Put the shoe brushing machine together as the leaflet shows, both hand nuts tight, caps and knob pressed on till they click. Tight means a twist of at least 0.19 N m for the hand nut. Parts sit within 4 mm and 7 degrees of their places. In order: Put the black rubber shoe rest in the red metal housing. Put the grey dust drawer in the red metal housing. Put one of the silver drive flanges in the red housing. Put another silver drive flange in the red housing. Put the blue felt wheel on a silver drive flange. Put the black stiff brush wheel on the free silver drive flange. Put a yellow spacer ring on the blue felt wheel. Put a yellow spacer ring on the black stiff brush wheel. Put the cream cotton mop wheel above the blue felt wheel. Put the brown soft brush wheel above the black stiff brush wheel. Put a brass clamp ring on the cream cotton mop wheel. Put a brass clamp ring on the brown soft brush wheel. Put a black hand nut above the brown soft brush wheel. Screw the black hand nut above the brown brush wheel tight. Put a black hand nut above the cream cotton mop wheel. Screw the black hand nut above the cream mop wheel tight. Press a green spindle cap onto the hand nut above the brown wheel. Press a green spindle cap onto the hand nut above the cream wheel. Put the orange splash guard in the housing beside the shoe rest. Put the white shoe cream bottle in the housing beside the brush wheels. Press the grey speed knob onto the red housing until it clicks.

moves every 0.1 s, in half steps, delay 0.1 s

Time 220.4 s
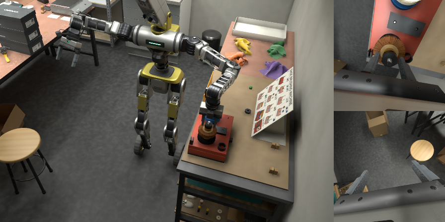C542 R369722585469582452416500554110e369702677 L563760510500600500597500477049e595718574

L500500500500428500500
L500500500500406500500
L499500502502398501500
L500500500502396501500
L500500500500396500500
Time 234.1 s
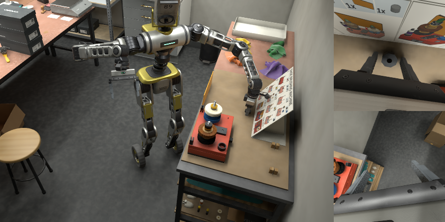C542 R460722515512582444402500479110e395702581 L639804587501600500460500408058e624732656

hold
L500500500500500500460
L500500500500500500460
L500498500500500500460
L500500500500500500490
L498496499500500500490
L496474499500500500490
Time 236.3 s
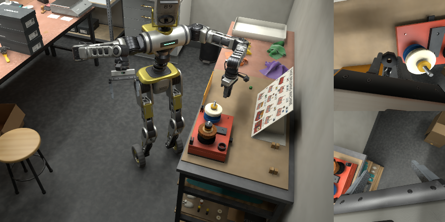C542 R460722515512582444402500479110e395702581 L592755569501600500437500422036e616714633

L421466455500518500500e453452441
L428480450500522500500
L440494456500520500500
L456500465499516502500
L478502480
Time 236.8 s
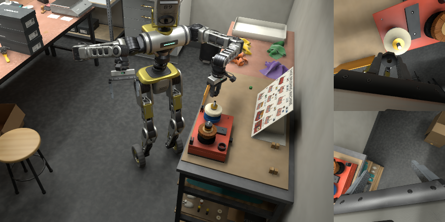C542 R460722515512582444402500479110e395703581 L573749557501600500425501434036e604708619

hold
L500500500500500500500
hold
L501500498
L510500490
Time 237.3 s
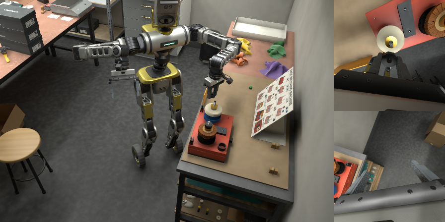C542 R460722515512582444402500479110e395703581 L571749556500600500423500436036e603708619

L519500479
L524500475
L523502477
L512506486500500500500
L503512495
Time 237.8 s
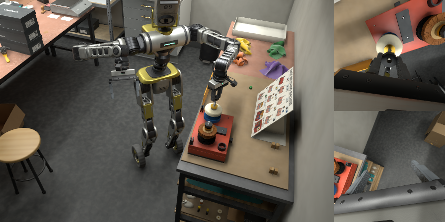C542 R460722515512582444402500479110e395703581 L576749550500600500423500436036e601708617

L501514498
L500512500
L500512500
L500512500
L500508500
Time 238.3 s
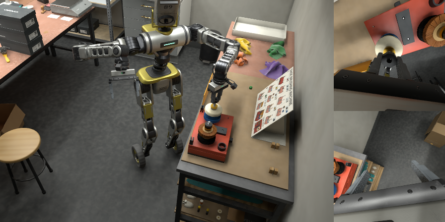C542 R460722516512582444402500479110e395703581 L576752550500600500423500436036e601709617

hold
hold
hold
L500514500
L500528500
L500528500
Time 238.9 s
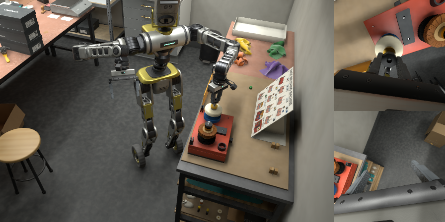C542 R460722516512582444402500479110e395703581 L576755550500600500423500436036e601711617

L501516498
L501508498
L501504498
hold
hold
L501504498500522500500
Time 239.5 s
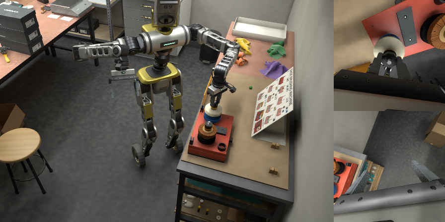C542 R460722516512582444402500479110e395703581 L576758550500600500423500436036e601712617

L501504498500548500500
L501504498500576500500
L499504497500596500500
L499504497500606500500
L499504497500608500500
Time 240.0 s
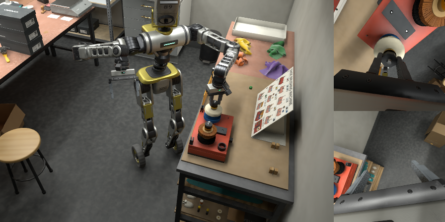C542 R460722516512582444402500479110e395703581 L576758550500600500400500493036e601712617

L500504500500608500500
L500504500502606501500
L500504500502606501500
L500504500500608500500
L500504500500608500500
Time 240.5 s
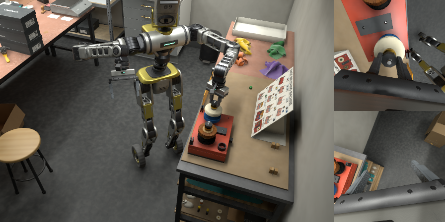C542 R460722516512582444402500479110e395703581 L575758550500600500440500580036e602712617

L500504500502608501500
L500504500503608499500
L500504500500608500500
L502504501500608500500
L502504501503608499500
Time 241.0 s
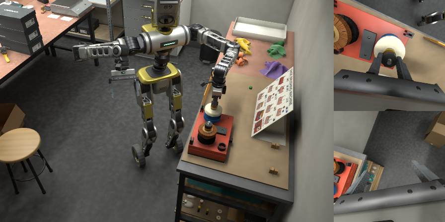C542 R460722516512582444402500479110e395703581 L575759551500600500536500593036e602712617

L502504501503608499500
L502504501500606500500
L502504501501606498500
L503504499501604498500
L503504499501586498500
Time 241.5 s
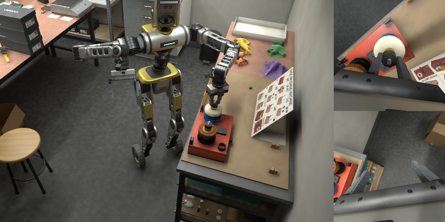C542 R460722516512582444402500479110e395703581 L576759551500600500595500530036e602712617

L503504499501562498500
L503504499501534498500
hold
hold
L500502500501500498515
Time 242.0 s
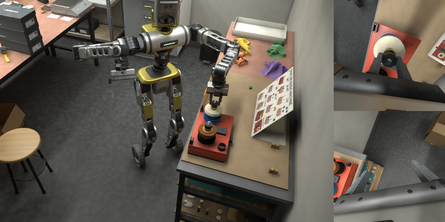C542 R460722516512582444402500479110e395703581 L576759551500600500599500483036e602712617

L500502500501498498513
L500500500500480500500
L498498499500456500500
L498498499500428500500
L500500500500406500500
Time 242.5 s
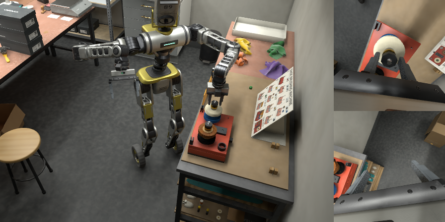C542 R460722516512582444402500479110e395703581 L576759551500600500600500506049e602712617

L500500500500398500500
L500500500500396500500
L500500500500396500500
L500500500500396500500
L500500500500396500500
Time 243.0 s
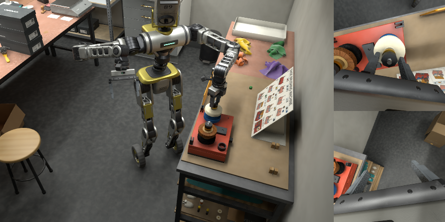C542 R460722515512582444402500479110e395703581 L576759551500600500552500586049e602712617

L500500500500396500500
L500500500500398500500
L500500500500398500500
L500500500499396497500
L500500500499396497500
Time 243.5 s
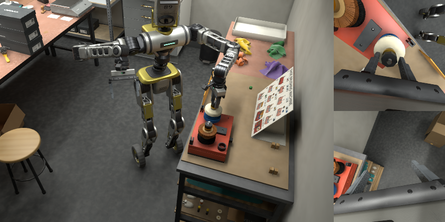C542 R460722515512582444402500479110e395703581 L576759551500600500467500594049e602712617

L500500500500396500500
L500500500499396502500
L500500500500396500500
L500500500500396500500
L500500500498396499500
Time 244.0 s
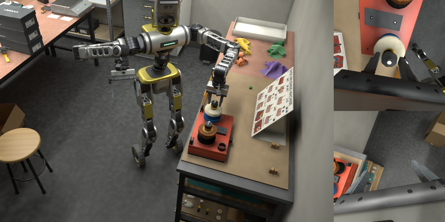C542 R460722516512582444402500479110e395703581 L576759551500600501403500524049e602712617

L500500500498396499500
L500500500500396500500
L500500500500396500500
L500500500500398500500
L500500500500398500500
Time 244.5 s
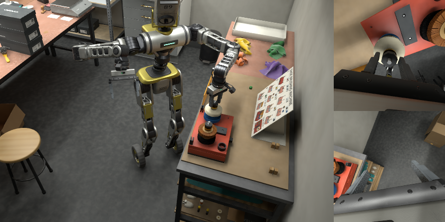C542 R460722515512582444402500479110e395703581 L576759550500600500426500433049e602713617

L500500500500396500500
L500500500500396500500
L500500500500396500500
L500500500500400500500
L500500500500418500500
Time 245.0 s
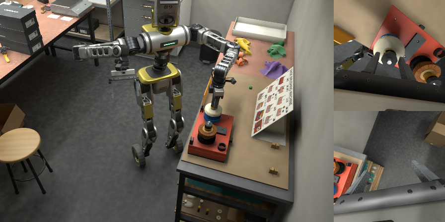C542 R460722515512582444402500479110e395703581 L576759550500600500524500403049e602713617

L500500500500442500500
L500502500500468500500
hold
L500500500
L500500500500500500460
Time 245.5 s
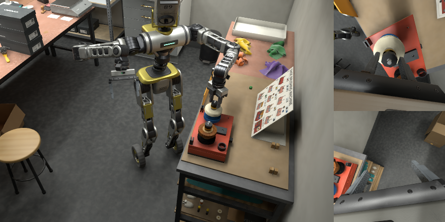C542 R460722515512582444402500479110e395703581 L576759550500600500558500418049e602713617

L500500500500500500460
L500500500500500500460
L500500500500502500490
L500500500500504500490
L500500500500522500490
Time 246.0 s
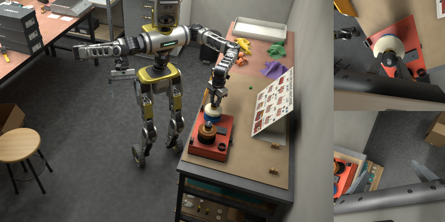C542 R460722515512582444402500479110e395703581 L576759550500600500557500418036e602713617

L500500500500546500500
L500500500500572500500
L500500500500592500500
L500500500502602501500
L500500500502604501500
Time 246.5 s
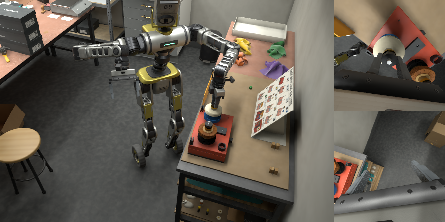C542 R460722515512582444402500479110e395703581 L576759550500600500500500400036e602713617

L500500500500604500500
L500500500500604500500
L500500500503604499500
L500500500501604498500
L500500500500604500500
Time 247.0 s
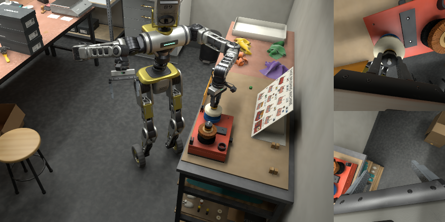C542 R460722516512582444402500479110e395703581 L576759550500600500417500445036e602713617

L500500500502604501500
L500500500501604498500
L500500500501604498500
L500500500500606500500
L500500500500606500500
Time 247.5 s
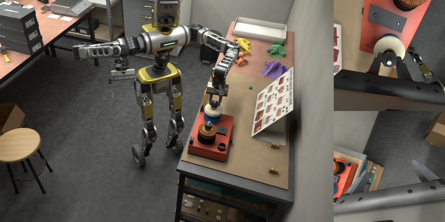C542 R460722515512582444402500479110e395703581 L576759550500600500408500539036e602713617

L500500500501604498500
L500500500500604500500
L500500500500604500500
L500500500501604498500
L500500500500604500500
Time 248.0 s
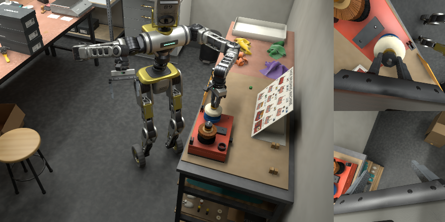C542 R460722515512582444402500479110e395703581 L576759550500600500482500598036e602713617

L500500500500604500500
L500500500501604498500
L500500500500604500500
L500500500500604500500
L500500500501604498500
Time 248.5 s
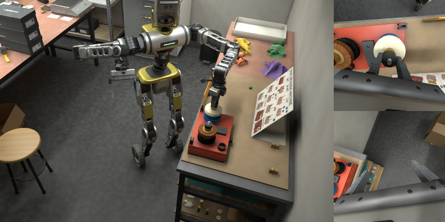C542 R460722515512582444402500479110e395703581 L576759550500600500572500570036e602713617

L500500500500604500500
L500500500500600500500
L500500500501582498500
L500500500501560498500
L500500500500532500500
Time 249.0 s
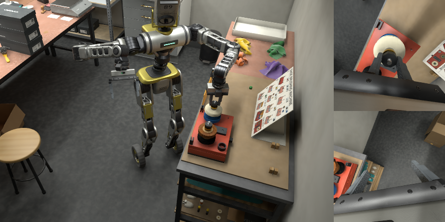C542 R460722516512582444402500479110e395703581 L576759550500600500600500491036e602712617

hold
L500500500501502498500
hold
hold
L500500500500500500514
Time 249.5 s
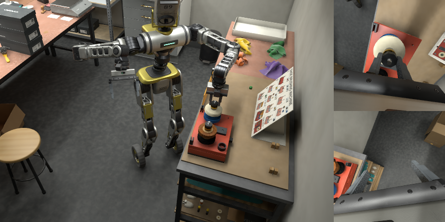C542 R460722516512582444402500479110e395703581 L576759550500600500598500481036e602712617

L500500500500500500513
hold
hold
L500500500501496498500
L500500500501478498500
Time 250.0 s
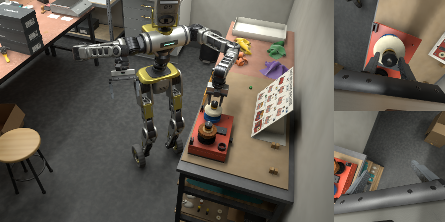C542 R460722515512582444402500479110e395703581 L576759550500600500598500482049e602712617

L500500500500456500500
L500500500500428500500
L500500500500406500500
L500500500500398500500
L500500500500396500500
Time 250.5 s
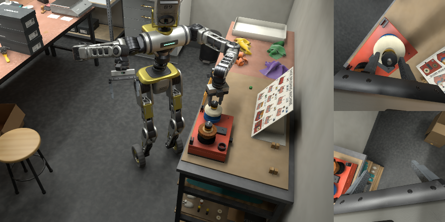C542 R460722515512582444402500479110e395703581 L576759550500600501591499542049e601712617

L500500500500396500500
L500500500498396499500
L500500500498396499500
L500500500500398500500
L500500500500398500500
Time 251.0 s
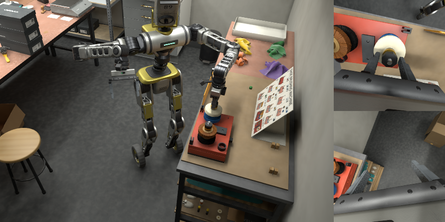C542 R460722515512582444402500479110e395703581 L576759550501600500525500597049e602713617

L500500500500396500500
L500500500498396499500
L500500500498396499500
L500500500500396500500
L500500500500396500500
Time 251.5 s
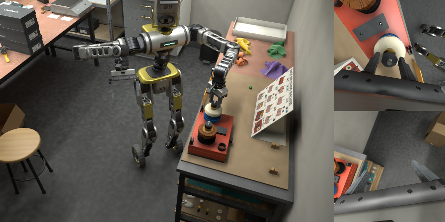C542 R460722515512582444402500479110e395703581 L576759550501600500434500575049e602713617

L499500502500396500500
L499500502500396500500
L500500500500396500500
L501500498498396499500
L500500500498398499500
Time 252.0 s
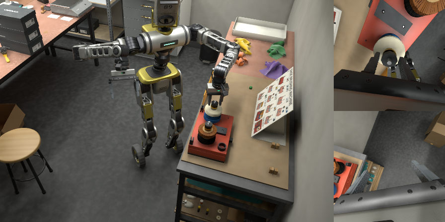C542 R460722515512582444402500479110e395703581 L576759551500600501403500477049e602713617

L500500500500398500500
L500500500500396500500
L500500500500396500500
L500500500500396500500e500492500
L500500500500396500500
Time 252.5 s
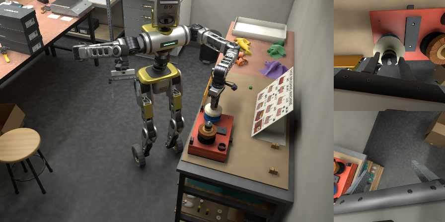C542 R460722515512582444402500479110e395703581 L576759550500600500456500410049e602713617

L500498500500396500500
L500500500500400500500
L500500500500418500500
L500500500500442500500
L500500500500468500500
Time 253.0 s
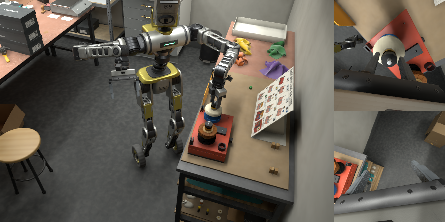C542 R460722515512582444402500479110e395703581 L576759550500600500544500410049e602712617

hold
hold
L500500500500502500460
L500500500500500500460
L500500500500500500464
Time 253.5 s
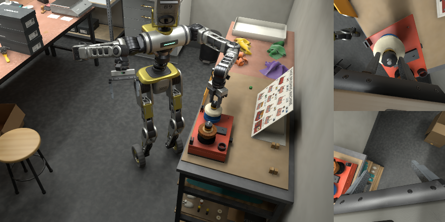C542 R460722515512582444402500479110e395703581 L576759550500600500556500417036e602712617

hold
L500500500500504500500
L500500500500522500500
L500500500500546500500
L500500500500572500500
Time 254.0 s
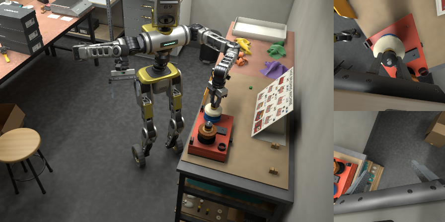C542 R460722515512582444402500479110e395703581 L576759550500600500551500414036e602712617

L500500500500592500500
L500500500500602500500
L500500500500604500500
L500500500500604500500
L500500500500604500500
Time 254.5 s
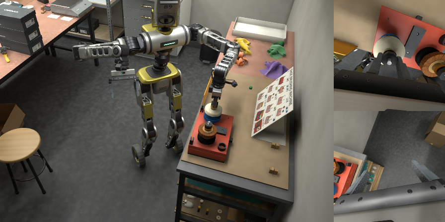C542 R460722515512582444402500479110e395703581 L576759550500600500460500408036e602712617

L500500500500604500500
L500500500500604500500
L500500500500604500500
L500500500500604500500
L500500500501604498500
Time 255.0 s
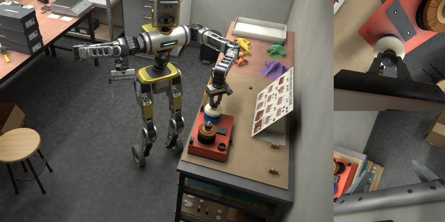C542 R460722515512582444402500479110e395703581 L576759551500600500402500482036e602712617

L500500500501604498500
L500500500502604501500
L500500500500604500500
L500500500501602498500
L500500500503602499500
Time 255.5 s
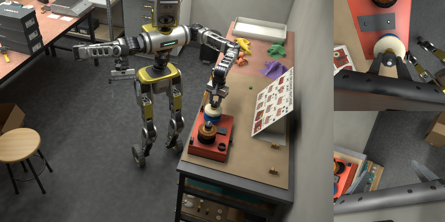C542 R460722515512582444402500479110e395703581 L576759550500600500430500572036e602712617

L500500500500604500500
L500500500500604500500
L500500500502604501500
L500500500500604500500
L500500500500604500500
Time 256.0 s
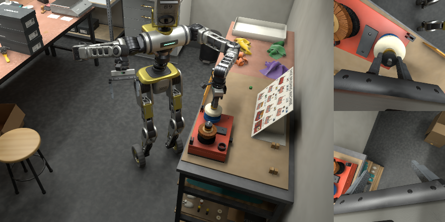C542 R460722515512582444402500479110e395703581 L576759550500600500511500599036e602712617

L500500500502604501500
L500500500500604500500
L500500500500604500500
L500500500501604498500
L500500500501600498500
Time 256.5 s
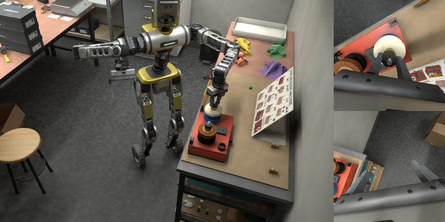C542 R460722515512582444402500479110e395703581 L576759550500600500589500546036e602712617

L500500500500582500500
L500500500500560500500
L500500500501532498500
hold
hold
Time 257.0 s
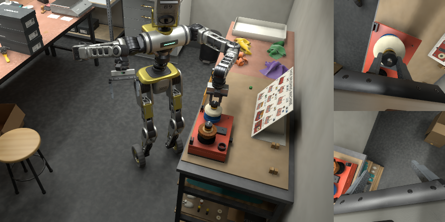C542 R460722516512582444402500479110e395703581 L576759550500600500598500482036e602712617

L500500500500500500514
L500500500501500498513
hold
L500500500500500500500
L500500500500496500500
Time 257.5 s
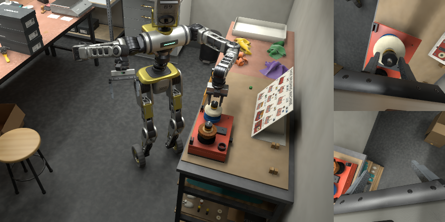C542 R460722515512582444402500479110e395703581 L576759550501600500598499482049e602712617

L500500500500478500500
L500500500500456500500
L500500500500428500500
L500500500500408500500
L500500500500398500500
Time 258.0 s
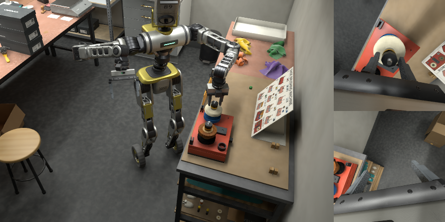C542 R460722515512582444402500479110e395703581 L576759550500600500597499524049e602712617

L500500500500396500500
L500500500500396500500
L500500500500396500500
L500500500498396499500
L500500500498396499500
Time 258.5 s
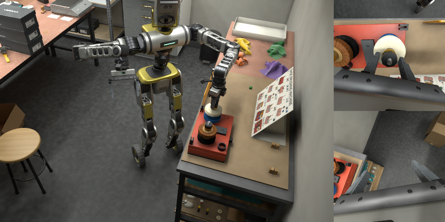C542 R460722515512582444402500479110e395703581 L576759550500600501543499590049e602712617

L500500500500396500500
L500500500500398500500
L499500502500398500500
L499500502500396500500
L500500500500396500500
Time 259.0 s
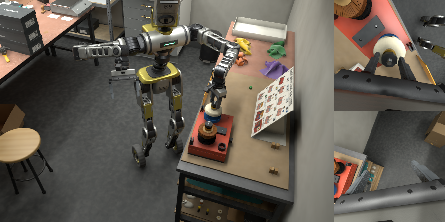C542 R460722515512582444402500479110e395703581 L576759551500600501441500581049e602713617

L501500498498396499500
L500500500498396499500
L500500500500396500500
L500500500500396500500
L500500500500396500500
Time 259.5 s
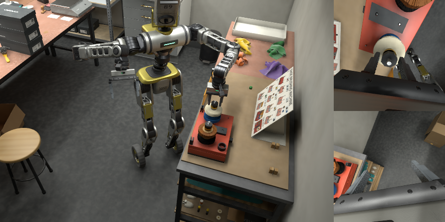C542 R460722516512582444402500479110e395703581 L576760550500600500400500506049e602713617

L500500500500396500500
L500500500500396500500
L500500500500398500500
L500500500500398500500
L500500500501396498500
